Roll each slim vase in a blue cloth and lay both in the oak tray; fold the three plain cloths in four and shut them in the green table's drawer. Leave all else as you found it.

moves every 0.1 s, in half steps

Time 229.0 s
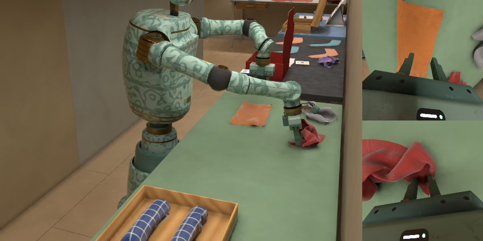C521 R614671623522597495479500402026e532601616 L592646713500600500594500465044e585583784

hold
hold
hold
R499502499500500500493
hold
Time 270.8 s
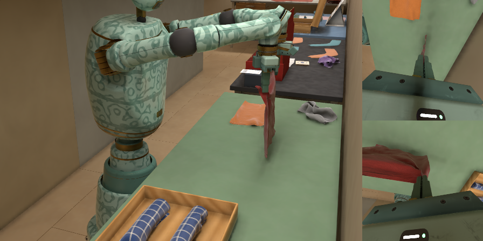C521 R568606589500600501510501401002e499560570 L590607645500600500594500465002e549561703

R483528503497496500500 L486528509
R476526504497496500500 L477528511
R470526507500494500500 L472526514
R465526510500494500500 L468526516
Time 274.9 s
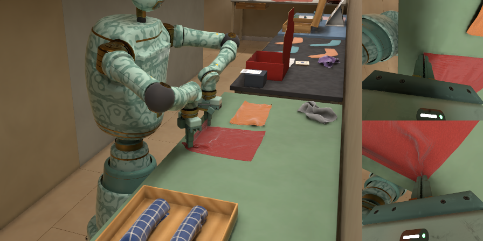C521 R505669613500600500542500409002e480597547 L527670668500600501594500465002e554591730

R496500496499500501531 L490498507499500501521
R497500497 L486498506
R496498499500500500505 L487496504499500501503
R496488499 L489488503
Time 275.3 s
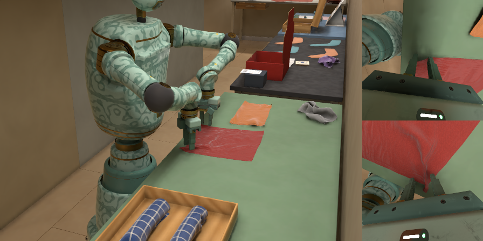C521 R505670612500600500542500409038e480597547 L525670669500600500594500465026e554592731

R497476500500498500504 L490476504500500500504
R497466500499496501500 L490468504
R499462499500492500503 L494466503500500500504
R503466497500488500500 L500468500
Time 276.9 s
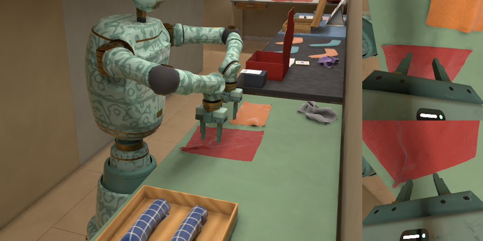C521 R526659603500600499591500458052e484583548 L548659661499600500594501465053e555584729

R523504489500484500500 L525504489
R511502494 L514502494
R503500500500496500500
hold
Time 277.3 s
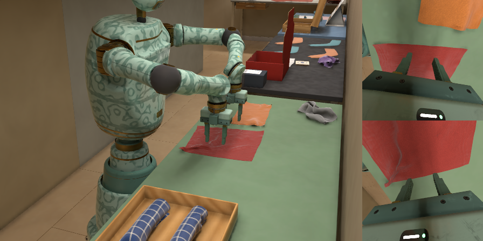C521 R529659601499600500594501465052e485582549 L552660659499600500594500465053e555585728

hold
R497506500 L499508501
R496516499 L499516501
R496524499 L496522501
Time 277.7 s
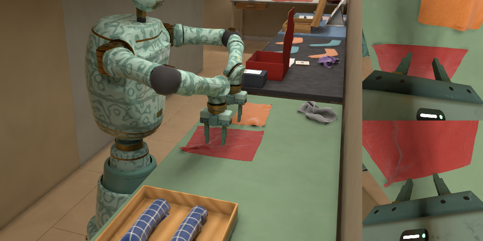C521 R529661601499600500594501465052e485583549 L552662660500600499594500465053e555586728

R496526499 L496526501
R496528499 L496530501
R494530497 L497530503
R494528497500500497500 L496528504
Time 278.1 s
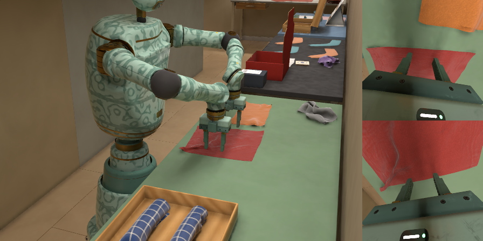C521 R528667601499600500594501465052e485587549 L551668660500600500594500465053e554590728

R496526499 L497526503
R496520499 L496522501
R497516500 L497516500
R497508500 L499508501
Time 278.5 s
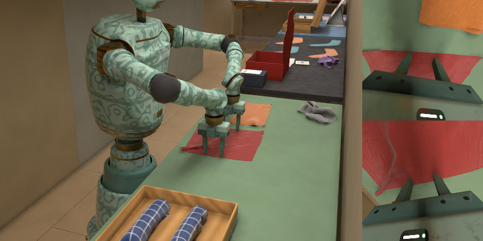C521 R528672600500600500594500465052e484590549 L551673660500600500594500465053e554593728

R497504500 L499504501
L499504501
hold
R499504499500500500493 L499504501500498500493
hold
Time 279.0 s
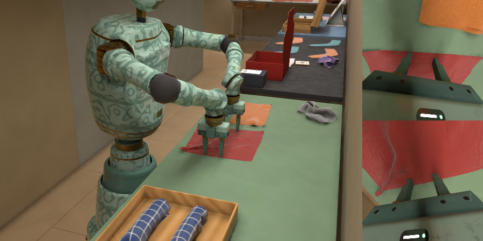C521 R527672601500600500594500465045e484590549 L551673660500600500594500465046e554593728

R500502500
hold
R500502500500500500493 L499504501501500501493
hold
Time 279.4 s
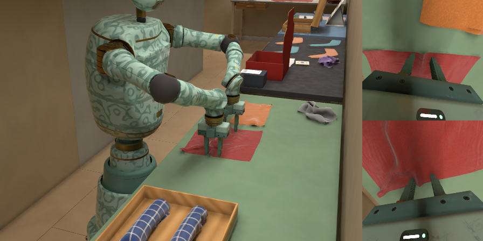C521 R527672601500600500594500465039e484590549 L551673660500600500594500466039e554593728

L500504500500500500500
R499502499500500500494 L499504501500500500493
hold
R500502500500500500493 L500504503500500500493
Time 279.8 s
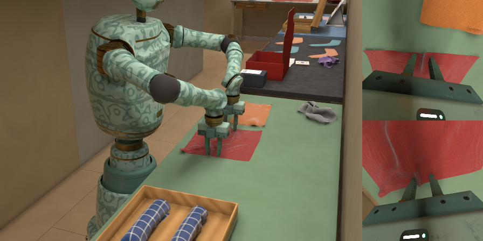C521 R527672601500600500594500465033e484590549 L551673660500600500594500466032e554593727

hold
hold
R500502500500500500493 L499504501500500500494
hold
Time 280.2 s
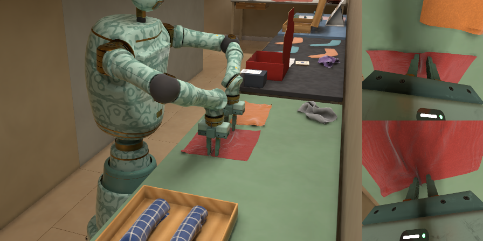C521 R527672601500600500594500465019e484590549 L551673660500600500594500466020e554593728

hold
R499502499500500500493 L500504500501500501492
hold
hold
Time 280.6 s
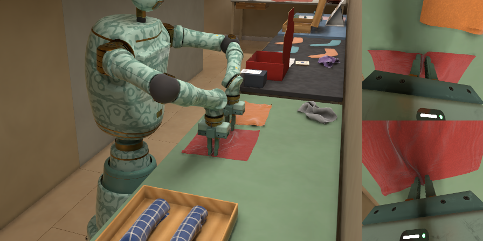C521 R527672600500600500594500465013e484590549 L551673660500600500594500466012e554593727

hold
R500502500500500500495 L500504503500500500496
hold
hold
hold
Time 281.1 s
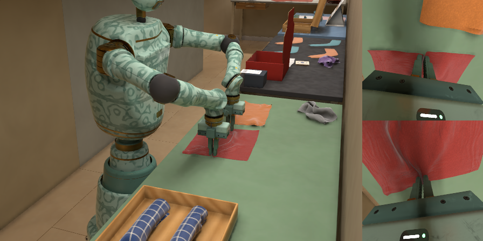C521 R527672601500600500594500465006e484590549 L551673660500600500594500466007e554593727

R500502500499500501495 L499504501500500500495
hold
hold
hold
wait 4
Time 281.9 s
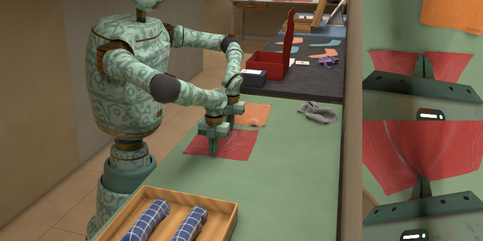C521 R527672601500600500594500465002e484590549 L551673660500600500594500466002e554593727

R500490500 L501490501
R501478499 L501478501
R501466499 L501466501
R500458500 L501458501
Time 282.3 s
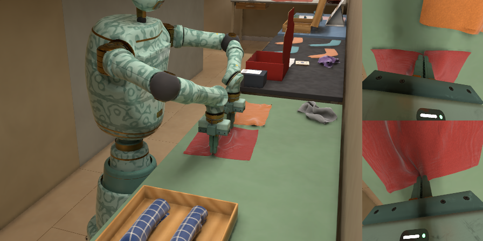C521 R528668600500600500594500465002e484588549 L551669660500600500594500466002e554591728

R500454500 L503454500
R501456499500500500500 L503454500
R506456497 L507454501
R508454497 L511454500
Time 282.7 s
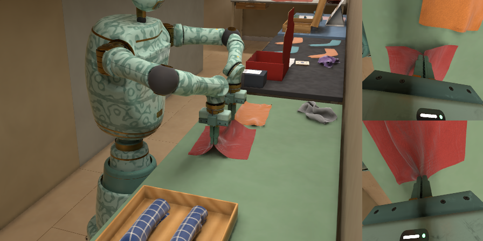C521 R528658600500600500594500465002e483582548 L552659660500600500594500466002e555584729

R514454497 L517454500
R521452496 L523452497
R528452494 L528452497
R533452493 L533454496
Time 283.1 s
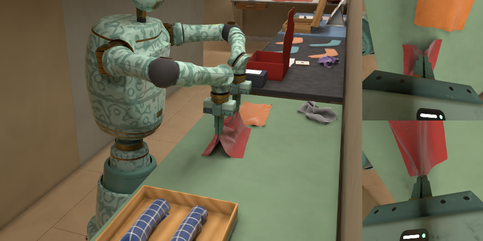C521 R533648599500600500594500465002e484576548 L557649660500600500594500466002e554578730

R533456493 L535458496
R533462493 L535462496
R537466491 L537466494
R540468491 L540466491
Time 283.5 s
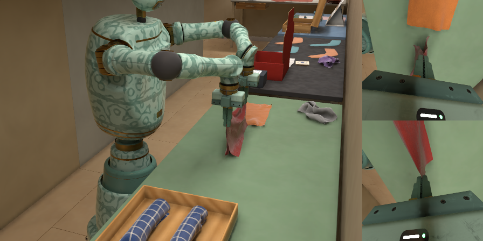C521 R540640597500600500594500465002e486572551 L565641659499600500594500466002e554574729

R544470490499500499500 L542470491
R544474490 L542474491
R541478490 L542480491
R538486490 L540486491
